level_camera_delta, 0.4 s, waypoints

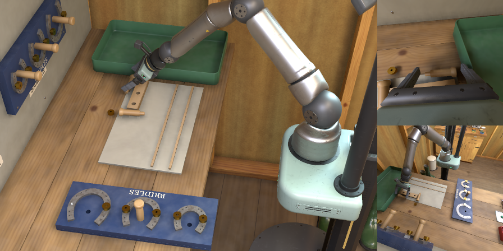R -221 1317 1642, -68 69 23, 26 -6 96, 104. Base. Camera 1373, 0 69 72, 100 0 0

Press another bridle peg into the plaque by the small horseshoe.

R500526500500499500499 B500500500
